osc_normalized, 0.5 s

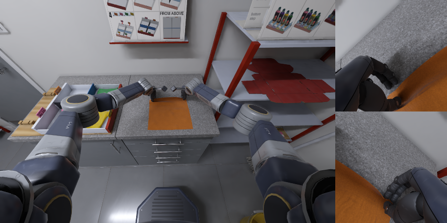R 713 -115 13, 1 0 -100, 100 4 1, 3, tips 16 40 122, 23 58 124, 6 58 124, -10 41 60, -22 40 54. L 708 101 16, 1 0 -100, -100 2 -1, 21, tips 15 -28 125, 24 -64 126, 6 -63 125, -10 -40 66, -21 -39 60. Base. Head 0 52. Camera 109 0 638, 61 0 -79, 0 -100 0

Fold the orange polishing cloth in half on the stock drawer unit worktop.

[0.003, -0.002, -0.019, 0.000, 0.000, 0.000, 1.00, 0.004, 0.027, -0.012, -0.004, -0.021, -0.008, -0.002, -0.022, -0.004, -0.006, 0.010, -0.026, -0.002, 0.007, -0.015, 0.000, 0.002, 0.005, 0.000, 0.000, 0.000, 0.77, 0.005, -0.035, -0.007, -0.004, 0.035, -0.008, 0.000, 0.027, -0.007, 0.000, 0.000, 0.000, 0.000, 0.000, 0.000, 0.000, 0.000, 0.000, 0.000, 0.000]
